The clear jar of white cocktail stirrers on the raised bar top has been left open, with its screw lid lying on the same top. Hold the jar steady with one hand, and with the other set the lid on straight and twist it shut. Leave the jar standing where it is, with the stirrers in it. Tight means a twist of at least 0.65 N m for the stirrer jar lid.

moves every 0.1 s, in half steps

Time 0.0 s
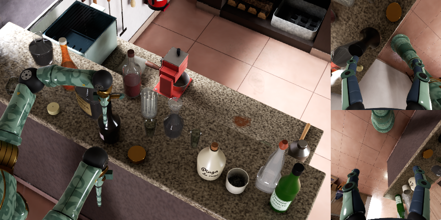C555 R464819399500600500500500600083t500451596i500549597e433787345 L460842485500600500501500400083t500550596i500451597e398812494

R497498498 L497498498
R497504500501498496500 L503498500501494496500
R498514506501494486500 L514500505501488488500
R502528514502490474500 L527502510503476480500
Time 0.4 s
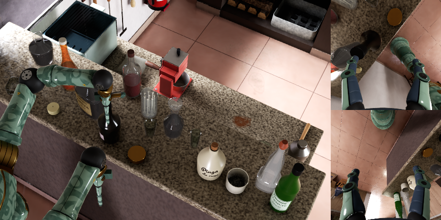C555 R464821400507600500497500600083t500450596i500549597e433787344 L463842487505600501507500400083t500550596i500451597e399813494

R503542522503486462500 L541506518504464471500
R506552529503484455500 L551508522508458466500e513512499
R506558532505482449500 L555508523510454465500e517512497
R508560533508482449500 L555508526513452465500e518508496
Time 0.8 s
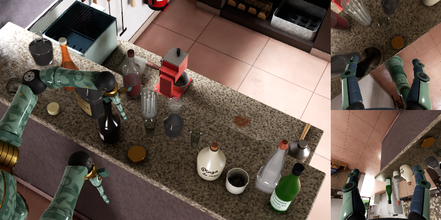C555 R467832407539592506485500599083t500450596i500549597e432787344 L474844492527596512538501408083t500550596i500451597e400815494

R506560532509480450500 L554510527516452465500
R508560530512480449500 L549514531520454465500
R509560532512480449500e504506532 L543518536524454468500
R508560533514480451500 L539522541525452469500
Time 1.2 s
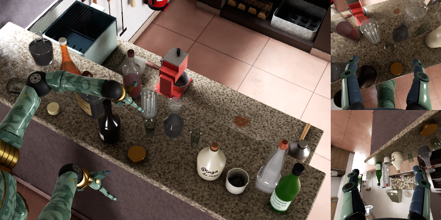C555 R470845415567571520471501596083t500450596i500549597e433787348 L485848500541583538567501426083t500550596i500451597e404815493

R508560533517480450500 L534524548527452473500
R509560532521480451500 L531526552531452475500
R511560533523480452500 L526530556531452478500
R511560533523480452500 L525532558534454480500e559528471
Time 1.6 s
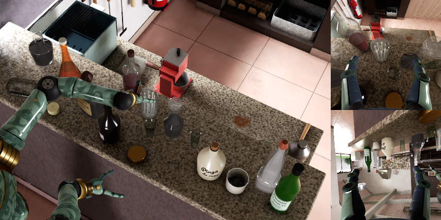C555 R473858423583540539457500590083t500450596i500549597e439798356 L492854513535565568589500454083t500550596i500451597e413816489

R510558534524480453500 L522532561536454484500e567542463
R505550531522482459500e531600522 L519530556532456486500e572540449
R502540524519486467500e524598505 L516524546527464490500
R502526514514490478500e515576496 L510516530521474495500
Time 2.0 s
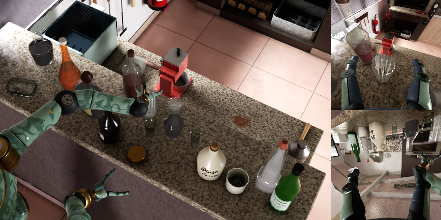C555 R474868429584511552447499585083t500450596i500549597e446818361 L497860525517545588598500481083t500550596i500451597e427824480

R501516506508492486500e507548498 L503508517514484498500
R499506502504496491500e503528500 L497502508
L494500501503498500500
hold
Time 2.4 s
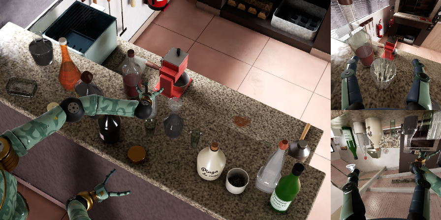C555 R475870430583505555445500584083t500450596i500549597e447825360 L498861527512540591599500486083t500550596i500451597e431828475

R497498498
hold
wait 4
R496496495
hold
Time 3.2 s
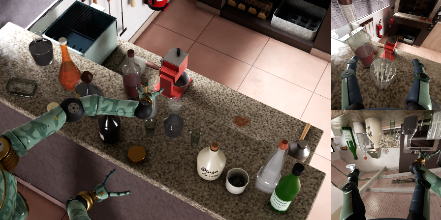C555 R475869430583505555445500584083t500450596i500549597e447825360 L498861527513540591599500486083t500550596i500451597e431828475

hold
hold
R497500498e503516490 L495498496
R496512499e507578453 L495510496e502524497
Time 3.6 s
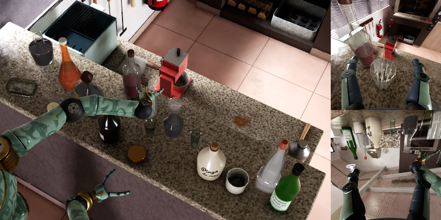C555 R474870430583505555445500583083t500450596i500549597e447826359 L498862527513540591599500486083t500550596i500451597e431828475

R496528499e503642428 L494526495e502542497
R499540494500500500500e486672431 L494540495e502552497
R499542494e469672448 L495542496e502556497
R497536498e459658465 L494536498e502552497
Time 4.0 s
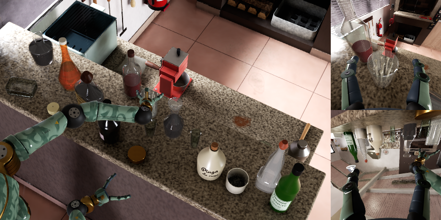C555 R475878430583506555445500584083t500450596i500549597e444859346 L498870527512540591599500486083t500550596i500451597e431837476

R497522498e454638481 L494522498e501544498
Re462592492 Le502526497
hold
R498498496
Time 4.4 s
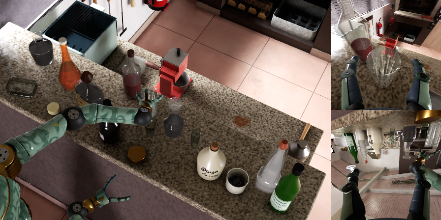C555 R475880430583505555445500583083t500450596i500549597e437879343 L498872527512540591599500486083t500550596i500451597e430843477

hold
R497500498 L495498496
L494504501
L492516507
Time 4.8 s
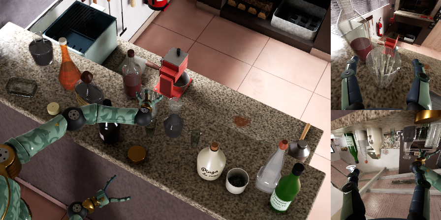C555 R475881430583505555445500583083t500450596i500549597e437878343 L498873528513540591599500486083t500550596i500451597e430843477

L493528512500502500500
L494534515500504500500
L492532514498504499500
L493524510
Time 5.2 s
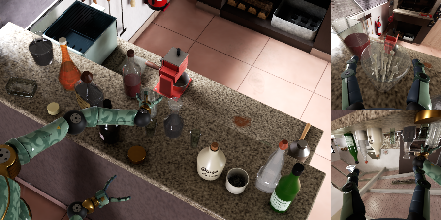C555 R475881430583505555445500583083t500450596i500549597e437878343 L497881531515541590599500484083t500550596i500451597e431847476

L494512505500502500500
L496502499
hold
L494498495
hold
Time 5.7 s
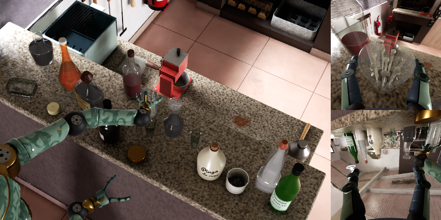C555 R475881430583505555445500583083t500450596i500549597e437878343 L497882532515541590599500483083t500550596i500451597e431848475

hold
Lt500492500i500511500
Lt500488500i500512500
Lt500489500i500511500
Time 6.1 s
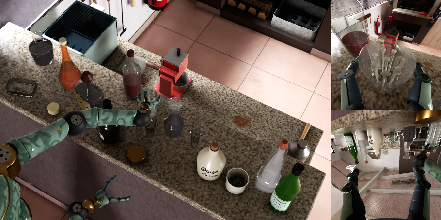C555 R475881430583505555445500583083t500450596i500549597e437878343 L497882532515541590599500483069t500541597i500461597e431848475

Lt500491499i500510499
Lt500494500i500504500
Lt500499501i500508500
Lt500483501i500531496
Lt500468496i500549483
L495488496t500462492i500552477
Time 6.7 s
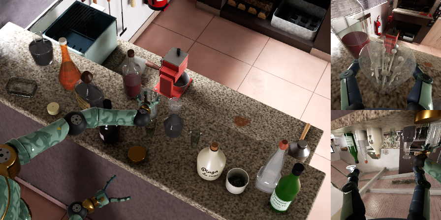C555 R474881430583505555445500583083t500450596i500549597e437878343 L497882532515541590599500483062t500537597i500465597e431848475

L495470496500496500500t500462491i500552474
L495448496500494500500t500461489
L496424492501492498500t500462489i500552473
L493408485501498498500
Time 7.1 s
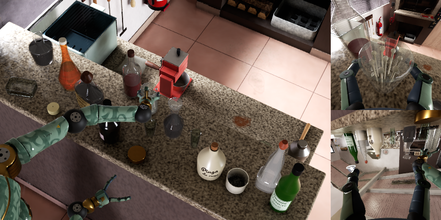C555 R475881430583505555445500583083t500450596i500549597e437878343 L497873532512541590599500487060t500535597i500465597e431844475

L492400474500510500500
L491416458500526500500
L490450436500542500500
L490478418500552500500
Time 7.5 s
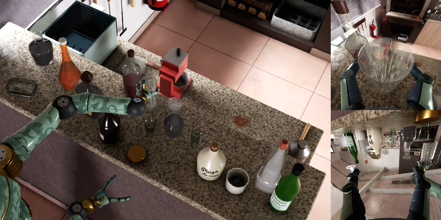C555 R474881430583505555445500583083t500450596i500549597e437878343 L497857524527541587595500470060t500535596i500465597e421835485

L491492411500556500500
L492498410501558498500
L492502410500558500500
L491504411500558500500
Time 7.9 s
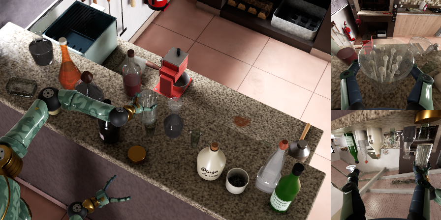C555 R475881430583505555445500583083t500450596i500549597e437878343 L496857505560541569575500434060t500535596i500465597e409836492

L488506412500558500500
L486510411500556500500
L487512409500556500500
L486514408500558500500
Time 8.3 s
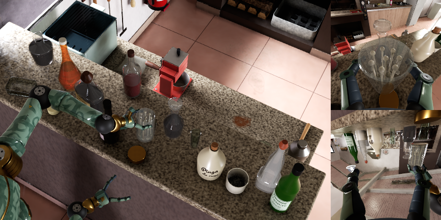C555 R474881430583505555445500583083t500450596i500549597e437878343 L494859486583541538542500409060t500536596i500465597e401838496

L485516405500558500500
L483518401500556500500
L484520397500554500500e504498498
L485522395500552500500e514498495
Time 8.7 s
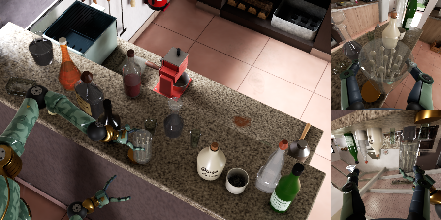C555 R474880430583505555445500583083t500450596i500549597e437878343 L492863465591541501501500400060t500535596i500465597e398839497

L485524395500548500500e522496491
L487524403500542500500
L489516420500534500500
R503498502 L491512438500524500500
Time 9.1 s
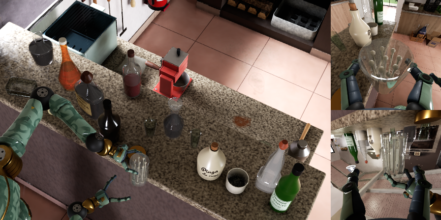C555 R475881430583505555445500583083t500450596i500549597e437878343 L490868445587541473471500404060t500535596i500465597e403839495

R515498511 L492506460501516498500
R529500519 L494504478500510500500
R538502526
R543502526500502500500 L498498496500500500500
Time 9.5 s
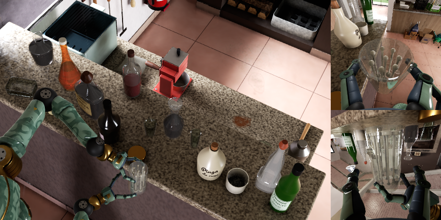C555 R481881434583505555445500583083t500450596i500549597e438877347 L489870440585541466463500407060t500535596i500465597e405839494

R543500526
R536498522 L497496498
R524500515
R511500508
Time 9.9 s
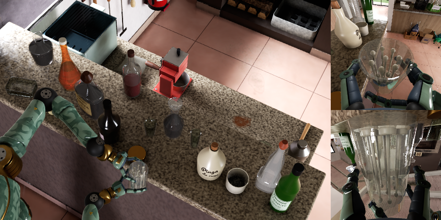C555 R489881439584505554446500584083t500450596i500549597e439875354 L489870440585541466463500407060t500535596i500465597e405839494

hold
hold
hold
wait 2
L496496495
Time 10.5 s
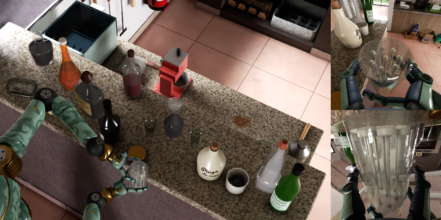C555 R489882440584505554446500584083t500450596i500549597e439875355 L489870440585541466463500407060t500535596i500465597e405839494

L495496494
hold
hold
hold
R496498495t500507500i500490500
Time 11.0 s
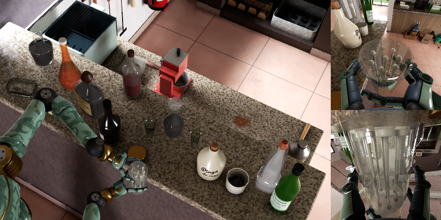C555 R489882440584505554446500584083t500450596i500549597e439875355 L489870439585541466463500407060t500535596i500465597e405839494

R495498494500498500500t500512500i500488500
Rt500511500i500489500
Rt500509499i500490499
Rt500507500i500496500
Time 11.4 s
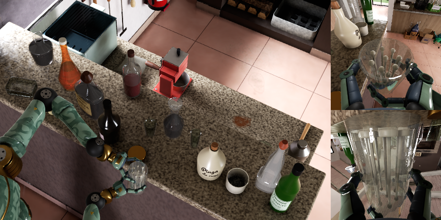C555 R489882439583505555445500583064t500462596i500537597e439875354 L489870439585541466463500407060t500536596i500465597e405839494

Rt500504501i500490500
Rt500518501i500467495
Rt500532496i500450482
Rt500538492i500449477
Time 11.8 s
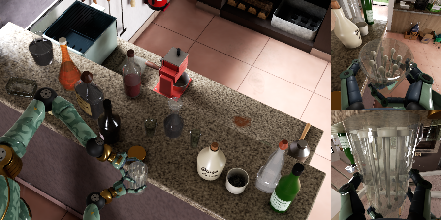C555 R489882439583505555445500583061t500462597i500534597e439875354 L489870439585541466463500407060t500536596i500465597e405839494

Rt500539490i500449473
Rt500540488
hold
Rt500538489
hold
Rt500541486i500445467 Lt500471495i500544485
Rt500544484i500444463 Lt500490500i500517499
Ri500444462 Lt500501500i500499500
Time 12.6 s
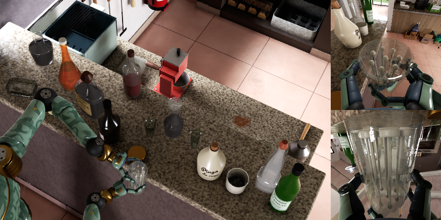C555 R489882439583505555445500583060t500464596i500535597e439875354 L489870439585541466463500407061t500536596i500464597e405839494

Rt500544483i500444461 Lt500503500i500497500
Lt500505500i500496500
Rt500543484i500443461 Lt500514499i500487500
Ri500442461 Lt500512500i500489500
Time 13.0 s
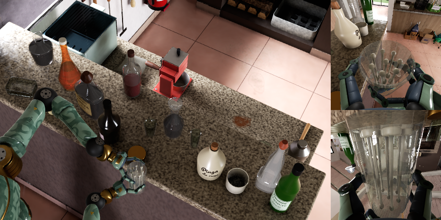C555 R489882439583506555445500583059t500467596i500537596e439875354 L489869439585541466463500407074t500543596i500458597e405839494

R498496496t500539486 Lt500507500
Rt500538487i500442465 Li500499500
Rt500537488i500443467
Rt500536489i500443469 L496496499
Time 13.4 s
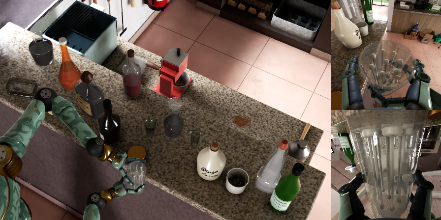C555 R489882439583505555445500583059t500468596i500537596e439875354 L489869439585541466463500407083t500550596i500450597e405839494

Rt500535489 L490482500502498504500
Rt500535490i500444470 L483462503505494511500
L475444511507490520500
L471436519510484527500
